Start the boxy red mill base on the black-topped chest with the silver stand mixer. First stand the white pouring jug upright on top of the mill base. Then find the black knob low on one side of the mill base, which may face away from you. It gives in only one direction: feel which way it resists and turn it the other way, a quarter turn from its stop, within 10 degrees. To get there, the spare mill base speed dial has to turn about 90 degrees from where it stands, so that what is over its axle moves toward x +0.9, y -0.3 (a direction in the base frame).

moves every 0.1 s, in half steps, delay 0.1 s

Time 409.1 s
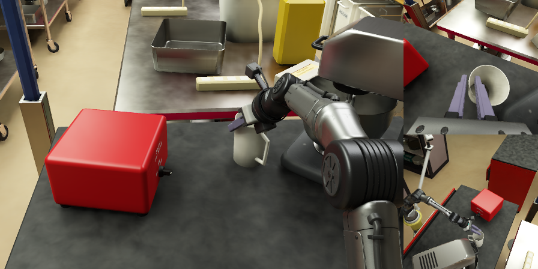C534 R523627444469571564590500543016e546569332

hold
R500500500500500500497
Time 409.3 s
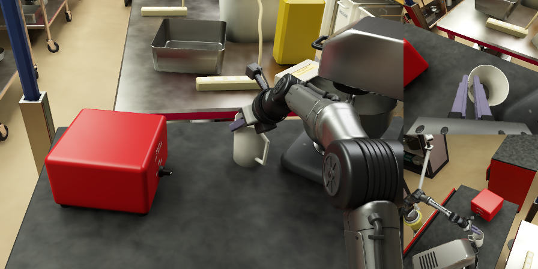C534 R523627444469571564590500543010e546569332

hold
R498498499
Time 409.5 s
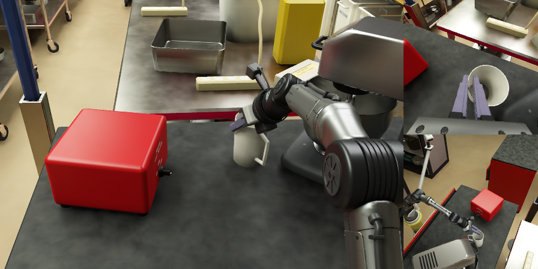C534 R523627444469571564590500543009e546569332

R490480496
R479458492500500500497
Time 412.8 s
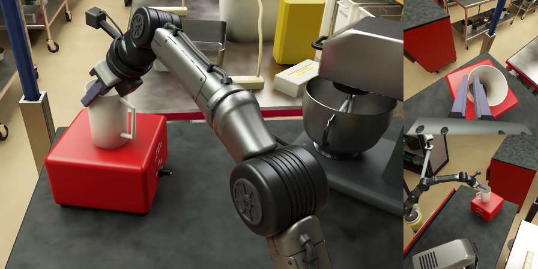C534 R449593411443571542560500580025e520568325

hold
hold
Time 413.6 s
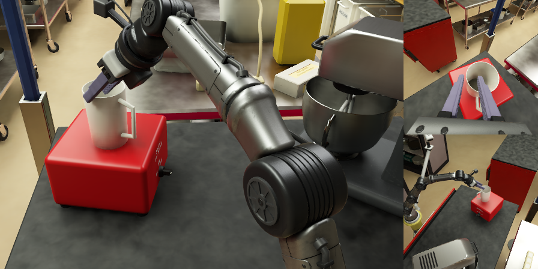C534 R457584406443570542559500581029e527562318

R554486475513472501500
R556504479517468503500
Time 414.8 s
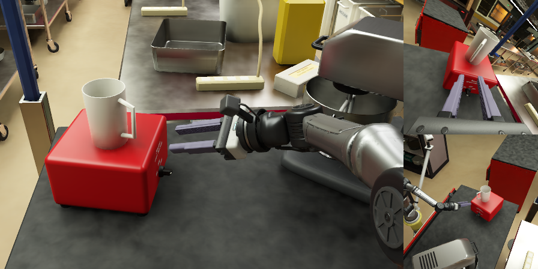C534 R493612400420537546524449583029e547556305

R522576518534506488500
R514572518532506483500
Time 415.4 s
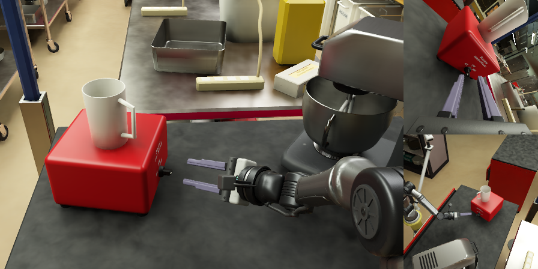C534 R495632406428533561515422560029e545564314

R480524525521500482500
R489512514512500489500
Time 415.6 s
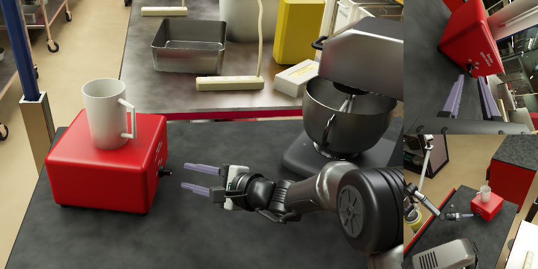C534 R493636410431533564509416553029e543567317

hold
hold
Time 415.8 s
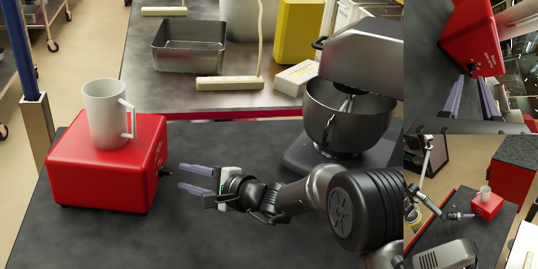C534 R492637411432533565506414550029e543567317

hold
R489504510
R477510521
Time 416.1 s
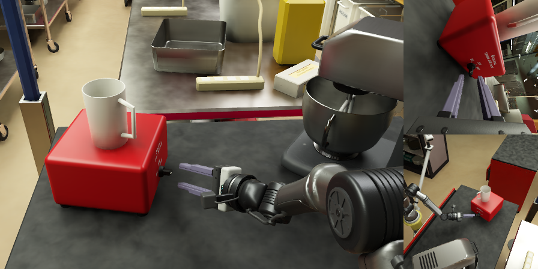C534 R492637411432533565506414550029e543567318

R472512525
R473510523
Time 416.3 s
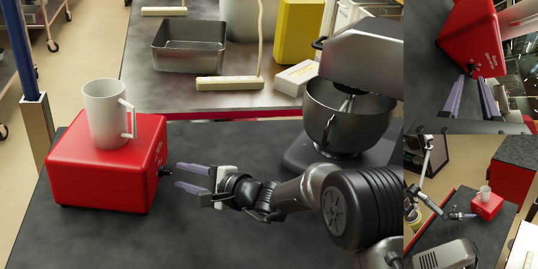C534 R489638414432533565506414550029e541569320

R478510519
R483508515500500500470
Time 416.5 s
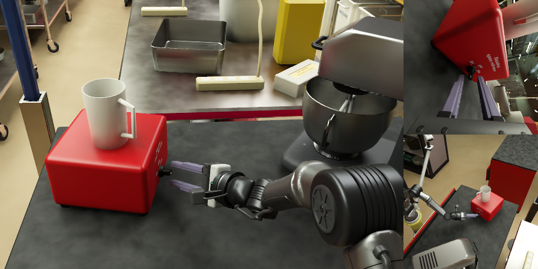C534 R486639416432533565506414550029e540571322

R492504509
R497502505
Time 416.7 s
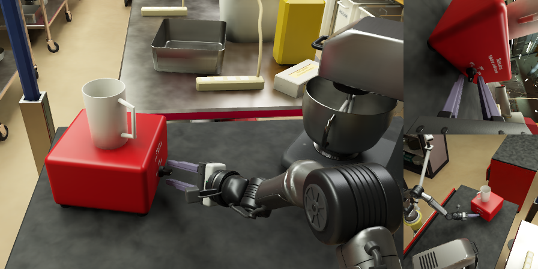C534 R485640418432533565506414550016e539571324

hold
hold
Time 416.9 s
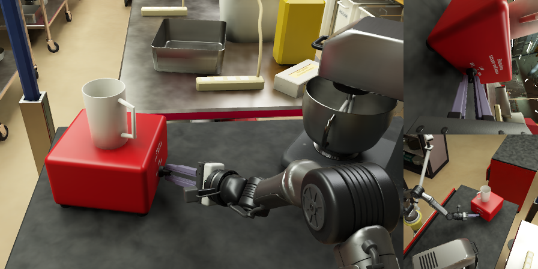C534 R485640418432533565506414550012e539571324

R499500502488500504500
R499502502475500506500
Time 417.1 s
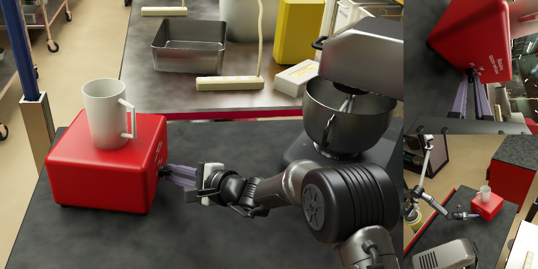C534 R485640418431533565506414551012e539571324

R499502502468500506500
R497502501466500505500
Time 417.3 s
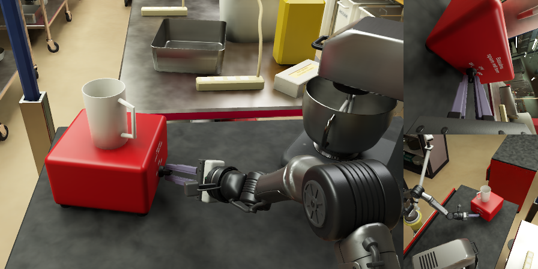C534 R485640418431539561508421560012e539569324

R497502501466500505500
R497502501465500506500
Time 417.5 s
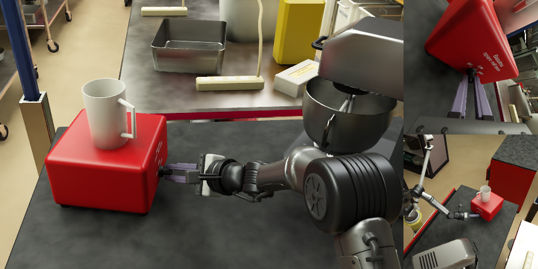C534 R485641418430546555509429570012e540568326

R497502501465500506500
R497502501465500506500
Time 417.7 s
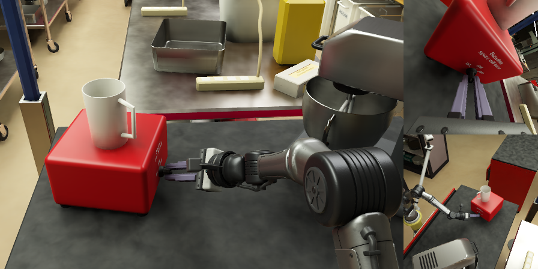C534 R485641417430552549510440579012e540568328

R497502501465500506500
R497502501465500506500
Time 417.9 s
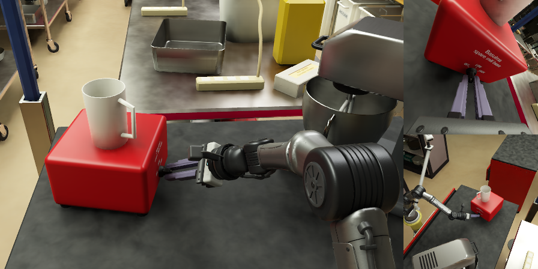C534 R485641417429557541511451586012e540569330

R497502501465498506500
R497502501465498506500
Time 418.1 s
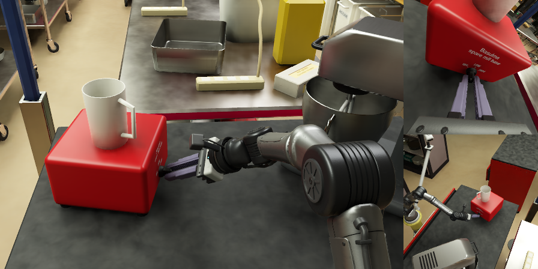C534 R485641417428560534512463592012e540570333

R497502501465500506500
R496502500465500506500
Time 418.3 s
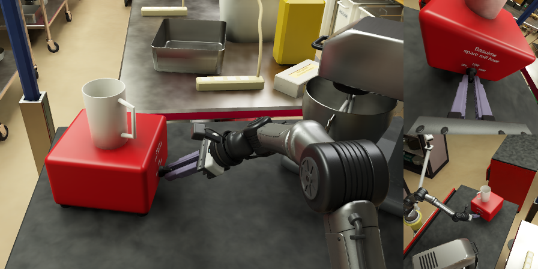C534 R485641417427563525513476596012e540573336

R497502498465500506500
R497502498465500506500
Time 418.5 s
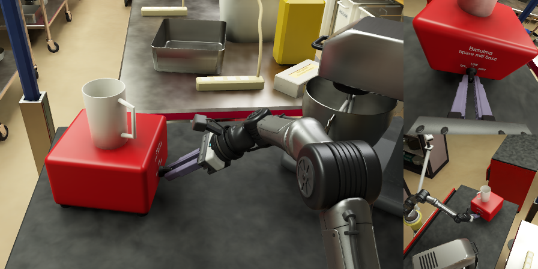C534 R485641417426565517513490599012e541576340

R497502498465500506500
R497500498464500508500
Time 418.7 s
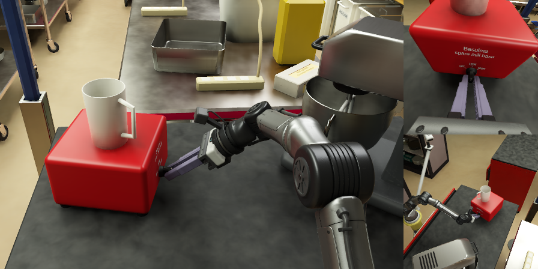C534 R485641417425565508513503599012e541579343

R497500498464500508500
R497500498465500506500
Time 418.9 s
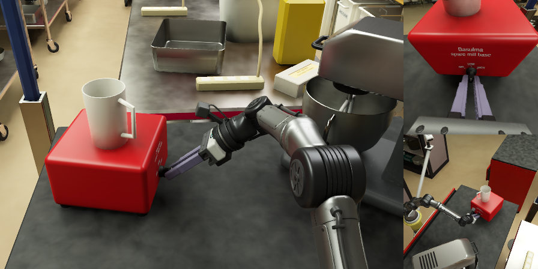C534 R485641416423564499513517598012e541584348

R497500498465500506500
R497500498465500506500
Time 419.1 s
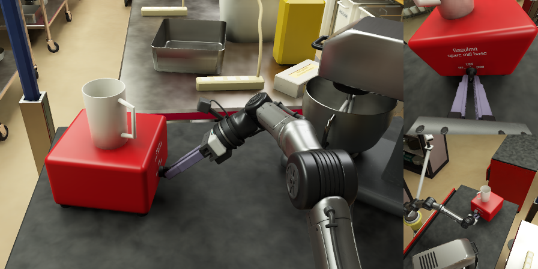C534 R485641416422562491513530595012e541589352

R497500498470500507500
R497500498475500506500
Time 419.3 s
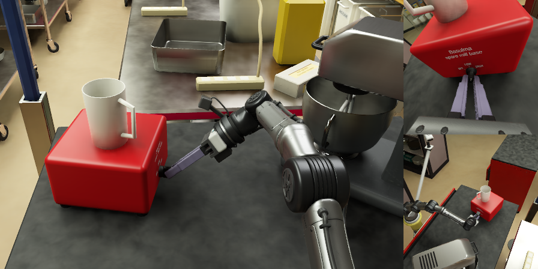C534 R485641416421559483512542590012e541595356

R497500498485500505500
hold
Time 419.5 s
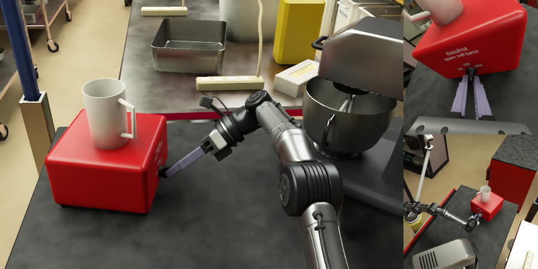C534 R485641416421557478512549586012e541599358

hold
R497502498499500502518
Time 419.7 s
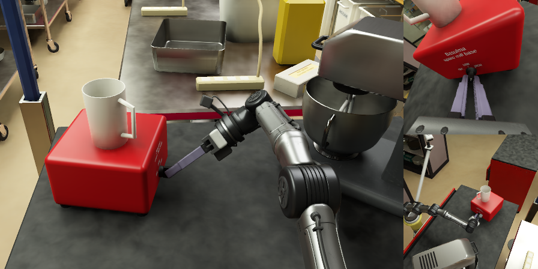C534 R485641416421557478511550586012e541599358

hold
hold
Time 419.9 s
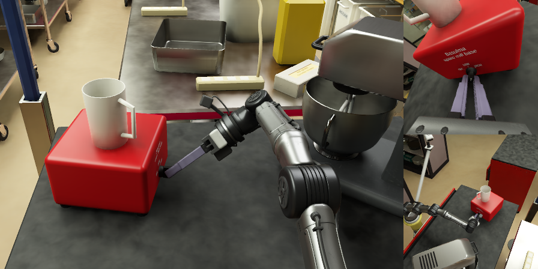C534 R484641416421557478511550586020e541599358

hold
R504496500
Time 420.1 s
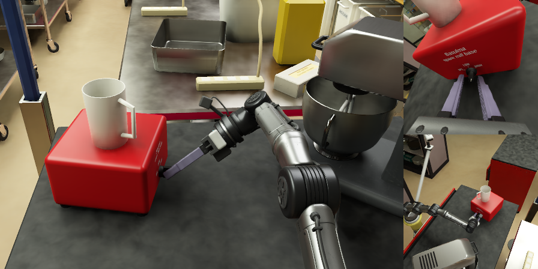C534 R484641416420556478511550586030e541599358

R521486504
R540474504
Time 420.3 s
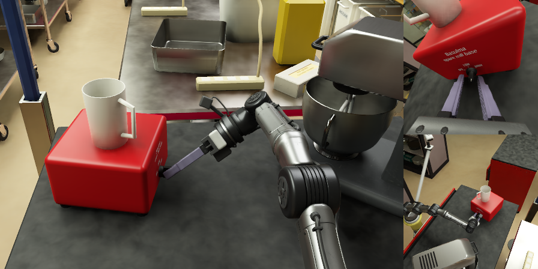C534 R485640416420556478511550586030e542599358

R561466489
R571462474
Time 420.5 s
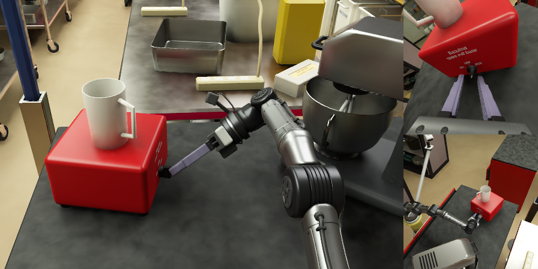C534 R490637416420556478511550586030e546596357

R560468472
R541480476
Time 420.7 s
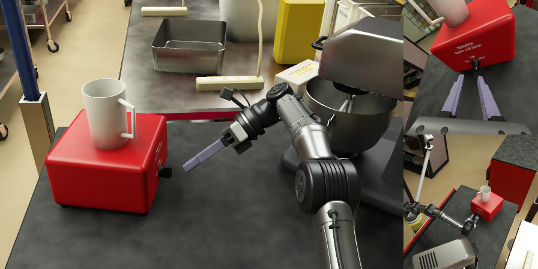C534 R498633413420556478511550586030e549591353

R521490485500500500500
hold
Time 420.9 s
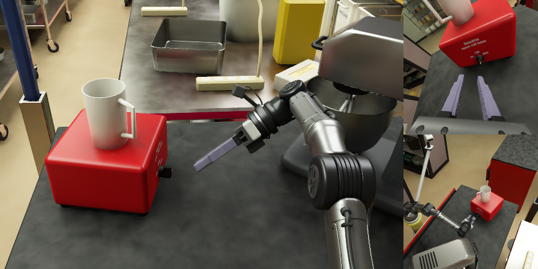C534 R502631411420556478511550586030e551588352

hold
hold
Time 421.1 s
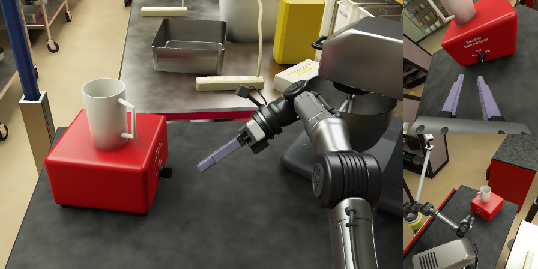C534 R502631410420556478511550586030e551588352

hold
hold
